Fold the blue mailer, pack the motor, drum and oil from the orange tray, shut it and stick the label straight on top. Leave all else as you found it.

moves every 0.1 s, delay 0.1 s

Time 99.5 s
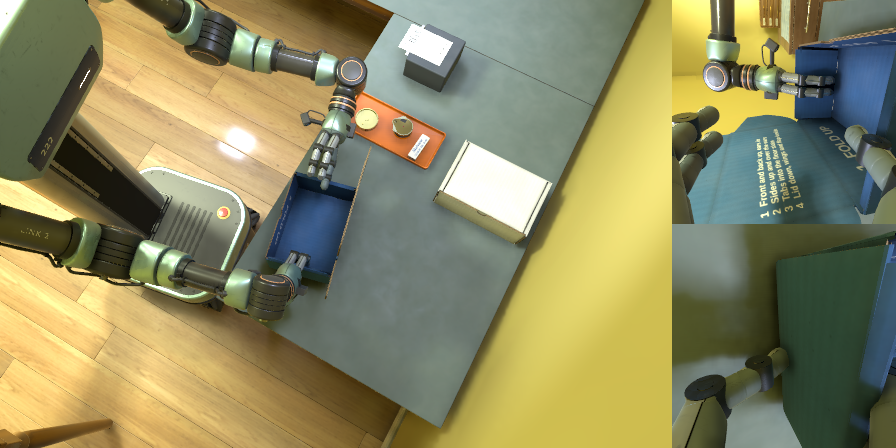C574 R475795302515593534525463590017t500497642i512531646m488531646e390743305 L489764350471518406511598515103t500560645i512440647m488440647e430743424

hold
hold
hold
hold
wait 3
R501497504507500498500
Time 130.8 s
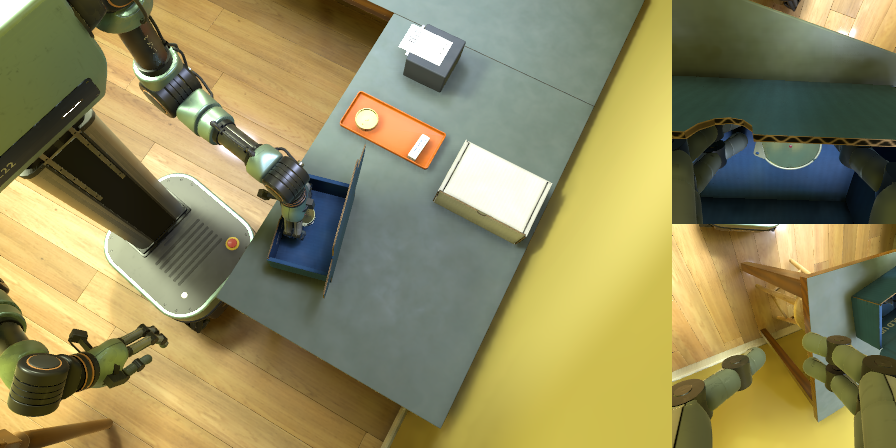C574 R409753260537590524554458573030t500476645i512523647m488523647e329736286 L477795338507600498527500596069t500547645i512460647m488460647e412737391

L499490500i500499500
L499466500
L501448504500499500500
L504444513500497500500
L509455526500495500500
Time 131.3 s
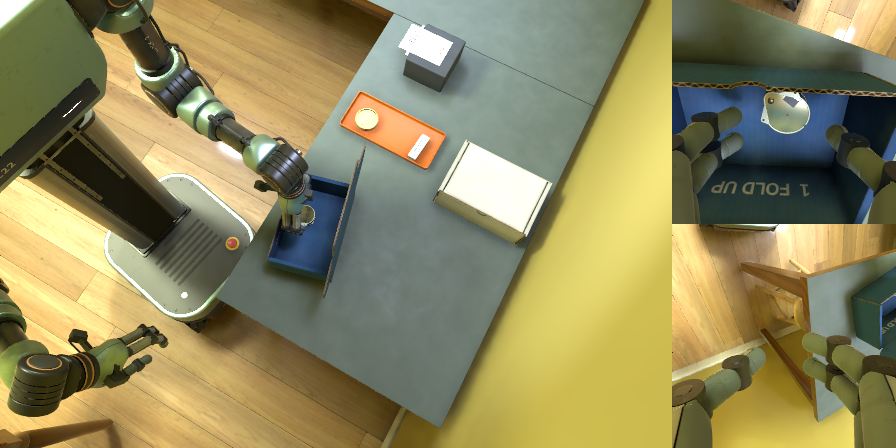C574 R409753259537590524554458573030t500476645i512523647m488523647e329735286 L478777340507600498525500597068t500544645i512458647m488458647e415737392

L516471541500493500500
L519487550501492500500
L520494553500491500500
L519495550500491500500
L518495546500492500500
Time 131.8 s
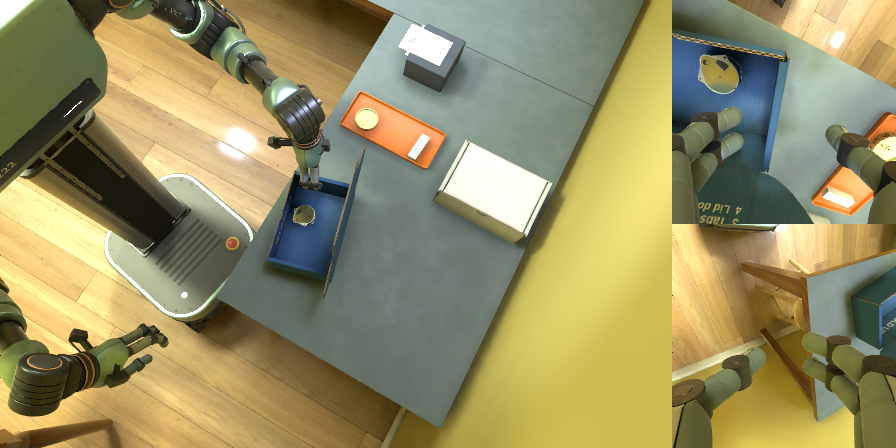C574 R409752260537590524554458573030t500476645i512523647m488523647e329735286 L488769364508600499511500599068t500544645i512458647m488458647e436725427

L517495543500492500500
L518497543500491500500
L523501546500488500500
L529506547500483499500
L536513544500478499500
